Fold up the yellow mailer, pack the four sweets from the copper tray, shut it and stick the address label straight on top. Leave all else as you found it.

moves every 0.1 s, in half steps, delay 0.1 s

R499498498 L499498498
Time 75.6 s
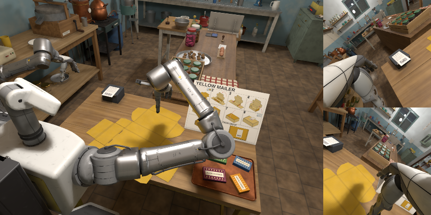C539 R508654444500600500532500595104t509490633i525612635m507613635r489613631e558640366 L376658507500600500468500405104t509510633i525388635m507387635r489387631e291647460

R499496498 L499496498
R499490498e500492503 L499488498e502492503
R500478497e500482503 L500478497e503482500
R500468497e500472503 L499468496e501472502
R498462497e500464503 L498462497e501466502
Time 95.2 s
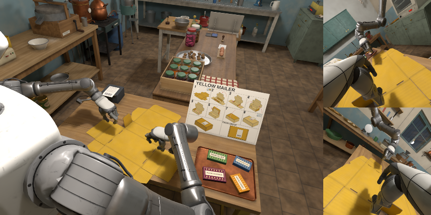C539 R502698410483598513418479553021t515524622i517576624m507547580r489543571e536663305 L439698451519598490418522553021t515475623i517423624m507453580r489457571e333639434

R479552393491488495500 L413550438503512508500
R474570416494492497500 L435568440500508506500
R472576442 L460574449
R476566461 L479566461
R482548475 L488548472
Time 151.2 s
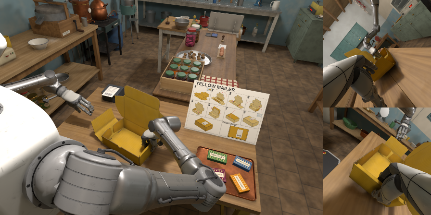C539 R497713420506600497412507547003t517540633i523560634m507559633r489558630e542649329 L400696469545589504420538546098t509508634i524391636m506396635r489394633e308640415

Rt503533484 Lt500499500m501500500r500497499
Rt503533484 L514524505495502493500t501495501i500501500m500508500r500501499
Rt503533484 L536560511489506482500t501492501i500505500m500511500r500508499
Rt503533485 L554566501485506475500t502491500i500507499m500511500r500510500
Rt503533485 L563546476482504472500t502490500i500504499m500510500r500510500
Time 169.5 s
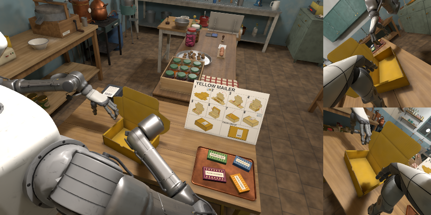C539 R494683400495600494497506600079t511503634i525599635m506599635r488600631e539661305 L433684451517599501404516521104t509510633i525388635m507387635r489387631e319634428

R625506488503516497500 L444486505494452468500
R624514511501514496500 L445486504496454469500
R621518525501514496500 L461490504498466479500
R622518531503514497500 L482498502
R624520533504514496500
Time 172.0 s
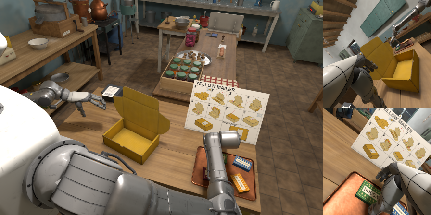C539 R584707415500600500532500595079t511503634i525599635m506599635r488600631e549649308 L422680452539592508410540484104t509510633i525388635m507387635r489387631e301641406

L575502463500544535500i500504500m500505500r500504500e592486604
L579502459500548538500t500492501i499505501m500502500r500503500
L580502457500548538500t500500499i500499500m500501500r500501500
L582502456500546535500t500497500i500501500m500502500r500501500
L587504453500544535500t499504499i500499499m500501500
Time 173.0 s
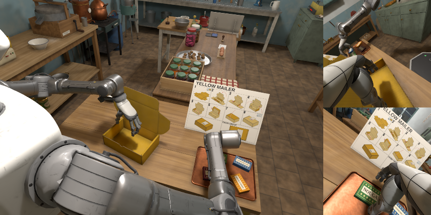C539 R585707415500600500532500595079t511503634i525599635m506599635r488600631e549648308 L468686428482598499415485551094t510504634i525394635m507394635r489393631e369638444

L562536468
L532538483
L507536495
L496528502
L496522499
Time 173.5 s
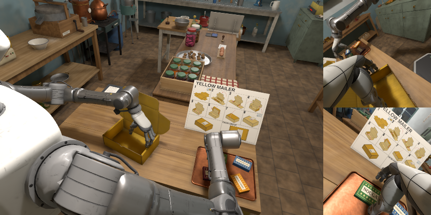C539 R585707415500600500532500595079t511503634i525599635m506599635r488600631e549648308 L482695421482598500415485551094t510504634i525394635m507394635r489393631e384644439

L497520500
L494524500
Lm499497502
L493518502m499495502
hold
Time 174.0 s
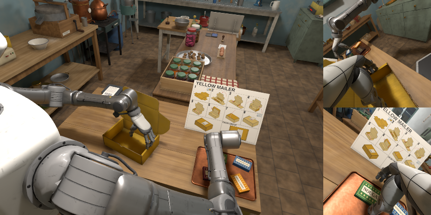C539 R584707415500600500532500595079t511503634i525599635m506599635r488600631e549648308 L483698421486599499415488551093t510504634i525394635m507397634r489393631e383646438

Lm499493503
hold
Lm499492503
Lm499491503
Lm499490502
L493510502
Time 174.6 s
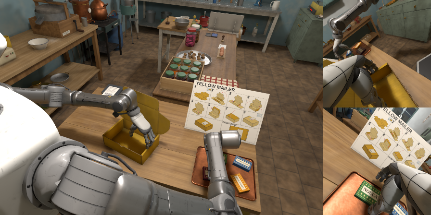C539 R584707415500600500532500595079t511503634i525599635m506599635r488600631e549648308 L483698421487599499415489551093t510504634i525394635m507397635r489393631e382646438

L494496500m498489502
L492480503m498490501
L485464508
L483462506m501503499
L487478502m501506499
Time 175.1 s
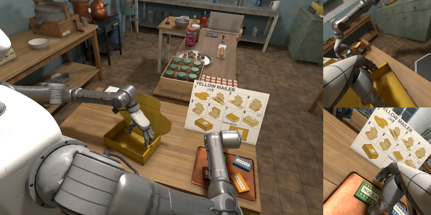C539 R585707415500600500532500595079t511503634i525599635m506599635r488600631e549649308 L481693422484599500415486551098t510504634i525394635m505386637r489393631e382643440

Lm501506499
hold
hold
hold
hold
L494500500
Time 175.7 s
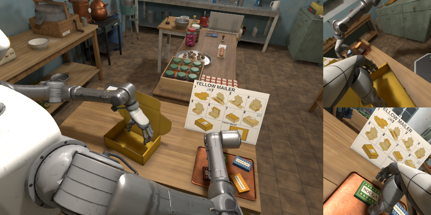C539 R585707415500600500532500595079t511503634i525599635m506599635r488600631e549648308 L480691422483599500415486551095t510504634i525394635m506393635r489393631e381642441

L494500500
hold
hold
R499522501t500503500i500496500m500497500r500497500
R500546500t501504500i500495500m500495500r500495500
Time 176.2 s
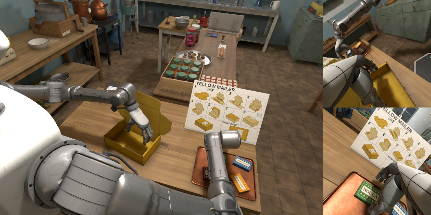C539 R585707415500600500532500595079t511503634i525599635m506599635r488600631e549648308 L480692422483599500415486551095t510504634i525394635m506393635r489393631e381642441

R499546499503500500500t501504500i500495500m500495500r500495500
R499530499504500498500t501504500i500495500m500495500r500495500
R494514492506500497500t501504500i500495500m500495500r500495500
R492504485506500497500t501504500i500495500m500495500r500495500
R494502486t501504500i500495500m500495500r500495500
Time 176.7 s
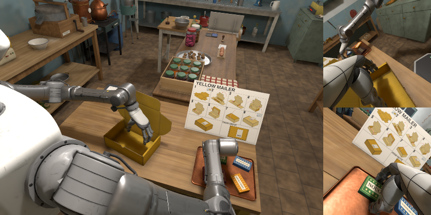C539 R585717414501600503532497595064t512510634i525590635m506590635r488591631e546653308 L480692423483599500415486551095t510504634i525394635m506393635r489393631e381642441

R495502493t501504500i500501500m500495500r500495500
R499504499496500502500t501504500i500502500m500495500r500495500
R499502501492500503500t501504500m500495500r500495500
R497500503t500503500i500497500m500499500
Rt500509500i500494500r500499500
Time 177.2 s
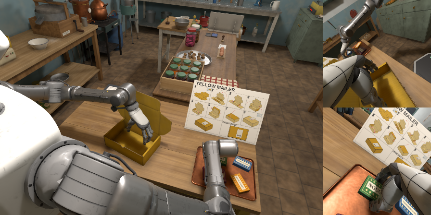C539 R584718414500600500532500595057t512513634i525590635m506585636r488584631e546653308 L480692423483599500415486550095t510504634i525394635m506393635r489393631e381642441

Rt501515498i500492499m500498499r500499500
Rt501515498i500493499m500497499
Rt501515498i499492499m500493499r500497499
Rt501514498
Rt500514498
Rt500515498
R497498497t500515498
R497496497t500515498
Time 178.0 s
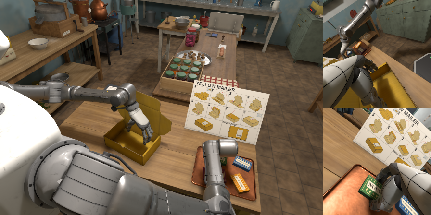C539 R584718414500600500532500595052t513516634i524584635m506584635r488584631e546652308 L480692422483599500415486551095t510504634i525394635m506393635r489393631e381642441

Rt500515498
Rt500515498
Rt500515498
Rt500515498
R496490499t500515498 L482492505
R496480499t500515498 L457482517
R492450500500498500500t500515498 L432474530
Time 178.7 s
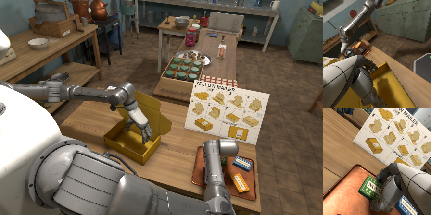C539 R584717413500600500532500595052t513516634i524584635m506584635r488584631e546652308 L477691424483599500415486550095t510504634i525394635m506393635r489393631e379642441

R482410502500496500500t500515498e528466490 L412468539500498497500
R459396503500488500500t500515498e531460485 L403468544500490492500
R428408501500478500500t500515498e523468483 L397472547498480485500
R403432493500472500500t499515498e516480480 L400478546499470477500
R387458478499468501500t499515498 L408486543500462473500
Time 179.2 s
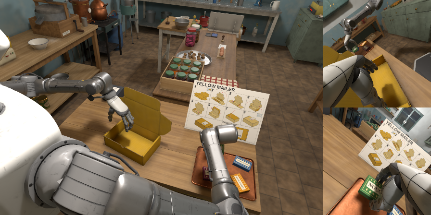C539 R573695414501600501520499598052t513516634i524584635m506584635r488584631e552645303 L453683435493600498409494541095t510504634i525394635m506393635r489393631e352637442

R383474468499466501500t499515498i500494500 L418492539500458470500
R381480464499466501500t499515498 L422494534500458467500
R381482464500466503500t499515498r500498500 L425494534500458467500
R382482462500466503500t499515498i500493499 L424496536500456467500
R382482462499466501500t499515498 L425498534500456467500e414524396
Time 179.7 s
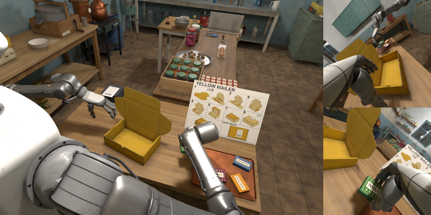C539 R541688405501600501489499599052t513516634i525584636m506584636r488584631e553644293 L433680446523597501403523503095t510504634i525393635m506393635r489393631e316637424

R381482464499466501500t499515498 L426496533500458467500e429532391
R380486474497464503500t499515498 L442498525502466474500e453528413
R381492493497464503500t499515498 L469500513e481518455
R386500523499464501500t499515498 Le500510489
R395510552500464503500t499515498
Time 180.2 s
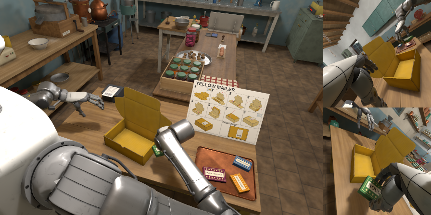C539 R509685400501600500458500591052t513516634i525584635m506584636r488584631e552645295 L419679452541591510412542478095t510504634i525393635m506393635r489393631e299642402

R399516568500466503500t499515498
R402514570500466500500t499515498
R402514570500466500500t499515498 L498498496
R402514570501466501500t499515498
R405516570501468501500t499515498
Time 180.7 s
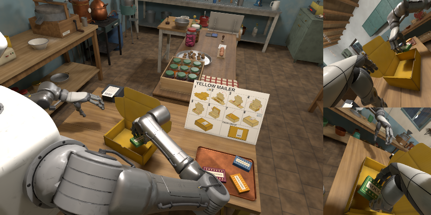C539 R482690419501600499431501572052t513516634i525584635m506584636r488584631e544650324 L419679452541591510412542478095t510504634i525393635m506393635r489393631e299643402

R407518572501468501500t499515498
R418536563501472501500t499515498
R438568544501480501500t499515498
R463586526503488503500t498515498
R488588508t498515498
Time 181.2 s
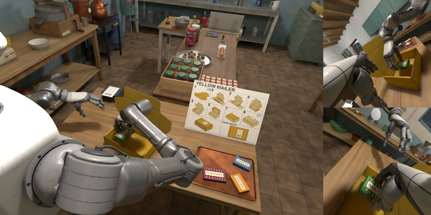C539 R460702436500600499415501552052t513516634i525584635m506584636r488584631e528651349 L419680453541591510412542478095t510504634i525393635m506393635r489393631e299643402

R501574499503500500500t498515498r501499500
R503554494t498515498
R501532496t498515498
Rt498515498
Rt498515498i499494499m500495499
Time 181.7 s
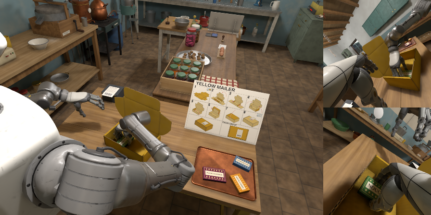C539 R460717436500600500414500551052t513515634i525584635m506584635r489584631e522656348 L419679452541591510412542478095t510504634i525393635m506393635r489393631e299643401

Rt498515498
Rt498515498
Rt498515498
Rt498515498
Rt498515498 L503498497
Rt498515498
Rt498515498 L503498497
Rt498515498
Rt498515498
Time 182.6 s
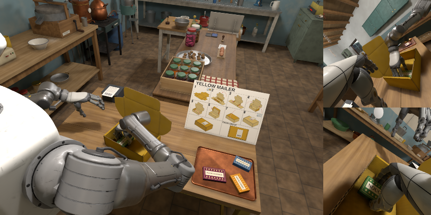C539 R460717436500600500414500551052t513515634i525584635m507584635r489584631e522657348 L420680452541591510412542478095t510504634i525393635m506393635r489393631e300643402

Rt499512499i500496500m500496499
Rt500504500i500499500m500499500r500499500
R501502499t500499500i500501500m500501500r500501500
R503498497
R503484497i500501500m500501500r500501500
R500438497t500499500i500501500m500501500r500502500
R501392496t500498500i500503500m500503500r500503500
R511376491500502500500t499494500i500507500m500508500r500508500
R525386482499508501500t499492500i500509500m500510500r500510500
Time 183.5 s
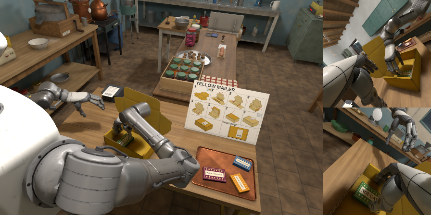C539 R460701436500600501414500552059t512512634i525588635m507587635r489588631e526653349 L420680452541591510412542478095t510504634i525393635m506393635r489393631e300643402

R557424462499518501500i500508500m500509500r500509500
R588464443499528501500i500505500
R605484433499532501500r499502500
R606488432499534499500
R605490431499534499500e543500398
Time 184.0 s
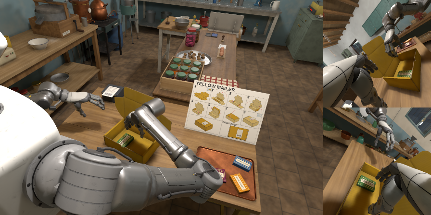C539 R480687424500600501428499569077t511505634i525597635m507598635r489598631e541648335 L420679452541591510412542478095t510504634i525393635m506393635r489393631e300643402

R606490432500534500500
R606490432500534500500
R605490434497532500500
R605490434497532500500
R605490434499534499500
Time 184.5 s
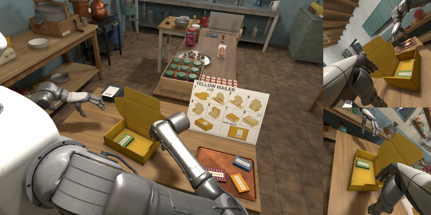C539 R509684406499600500453499588077t511504634i525597635m507598635r488598631e551645306 L420679452541591510412542478095t510504634i525393635m506393635r489393631e300643402

R605492439499534499500
R610496449499534499500
R616504471499534499500
R619510492501534499500
R619514509501534499500
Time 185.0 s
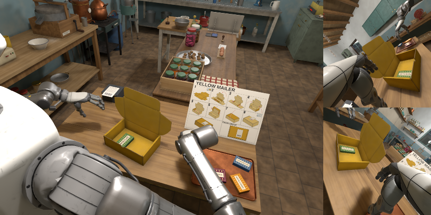C539 R539683394499600500484500599077t511504634i525597635m507598635r488598631e556637283 L420679452541591510412542478095t510504634i525393635m506393635r489393631e300643402

R618518517499534499500
R618518519499534499500
R617516521500532497500
R617516521501532496500
R617516521500534497500
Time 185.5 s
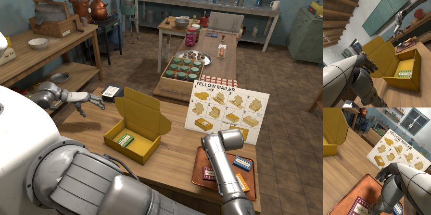C539 R569688398499600499513501599077t511504634i525597635m507598635r488598631e556636286 L420679452541591510412542478095t510504634i525393635m506393635r489393631e300643402

R617518521501534499500
R617518521501534499500
R616518522500532497500
R608524521501530496500
R580554517501524496500
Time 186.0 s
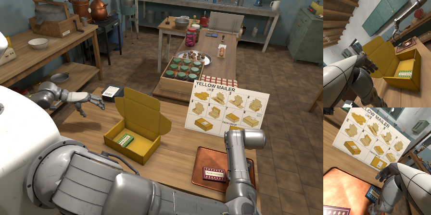C539 R606694404498600500546501589077t511504634i525597635m507598635r488598631e556638300 L420679452541591510412542478095t510504634i525393635m506393635r489393631e300643402

R546580509500514497500
R517558505500506497500
hold
R496500502
R496498502500500497500
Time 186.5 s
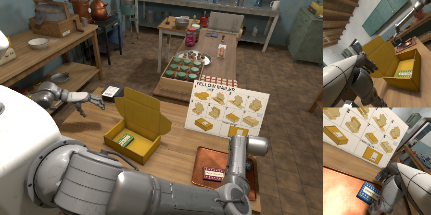C539 R615706406499600500554500584077t511504634i525597635m507598635r488598631e553641312 L420679452541591510412542478095t510504634i525393635m506393635r489393631e300643401

R497500500
hold
hold
hold
R501522501t501503500i500496500m500496500r500496500
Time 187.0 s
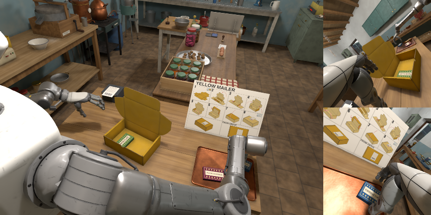C539 R615706406500600500554500584077t511504634i525597635m507598635r488598631e553642312 L420679452541591510412542478095t510504634i525393635m506393635r489393631e300643402

R504546501t501505500i500494500m500495500r500495500
R501544501501500499500t501505500i500494500m500495500r500495500
R499530499503500497500t501505500i500494500m500495500r500495500
R495516490506500497500t501504500i500494500m500495500r500495500
R492504485506500497500t501504500i500495500m500495500r500495500
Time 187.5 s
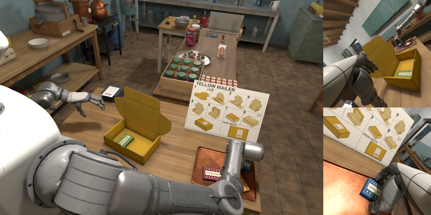C539 R616716406501600501554499584063t512511634i525589635m507591635r488591631e550645317 L420680452541591510412542478095t510504634i525393635m506393635r489393631e300643402

R492500488t501504500i500495500m500495500r500495500
R494502492t501504500i500495500m500495500r500495500
R499504499497500503500t501504500i500495500m500495500r500495500
R499504501493500505500t500499500i499500500m500495500r500495500
R499502501i500501500m500495500r500501500
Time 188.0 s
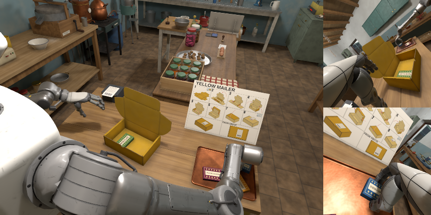C539 R615717405501600502554498584052t513514634i525582635m507583635r488584631e549646314 L420679452541591510412542478095t510504634i525393635m506393635r489393631e300643402

Rt500506500i500498500m500500499r501500500
Rt501514499i500494499m500500499r500499500
Rt501518498i499491499m500498499
Rt501515498i499492499m500496499
Rt501515498i499491499m500494499r500497500
R499496499t501514498
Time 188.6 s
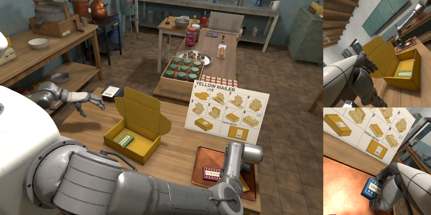C539 R615718405500600500554500584050t513516634i525582635m507583635r488584631e549646315 L420679452541591510412542478095t510504634i525393635m506393635r489393631e300643402

R499486499t501515498
R497468497t501515498m500496499
R487430499500496500500t501515498r500497499
R470396503500492500500t500515498
R436396504500482500500t500515498
